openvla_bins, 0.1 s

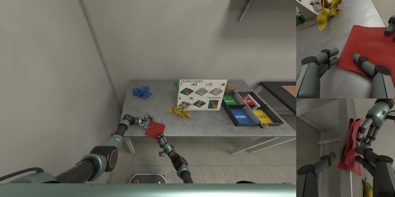R 83 321 805, -53 -43 73, 0 -86 -51, 42, tips 0 -31 145, 12 29 146, -12 29 147. L 30 209 862, 80 20 57, 0 94 -34, 32, tips 0 25 146, 12 -24 147, -12 -24 147. Base. Head 0 49. Camera 1610, 0 -66 -75

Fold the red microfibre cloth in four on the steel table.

128 124 125 128 128 128 85 128 128 128 128 128 128 128 128 128 128 128 128 128 128 128 72 128 128 128 128 128 128 128 128 128 128 128 128 128 128
